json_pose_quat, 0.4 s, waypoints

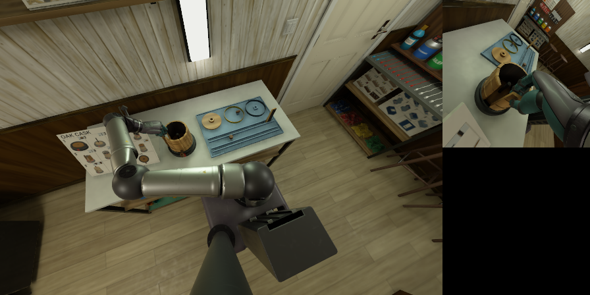R 519 301 208, 1 -7 -100, 5 -100 7, 7, tips 15 36 125, 24 57 126, 6 58 126, -10 43 57, -22 42 51. Base. Camera 0 136 918, 41 -15 -90, -35 -94 0
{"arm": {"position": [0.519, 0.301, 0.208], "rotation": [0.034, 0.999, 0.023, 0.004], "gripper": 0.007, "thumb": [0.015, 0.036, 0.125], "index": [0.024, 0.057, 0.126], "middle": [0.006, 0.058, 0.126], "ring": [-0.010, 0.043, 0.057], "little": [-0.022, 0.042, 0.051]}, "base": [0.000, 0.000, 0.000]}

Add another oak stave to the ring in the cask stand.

{"arm": {"position": [0.519, 0.298, 0.202], "rotation": [0.030, 0.999, 0.023, 0.005], "gripper": 0.000, "thumb": [0.017, 0.047, 0.121], "index": [0.023, 0.050, 0.124], "middle": [0.005, 0.055, 0.124], "little": [-0.021, 0.042, 0.051]}}
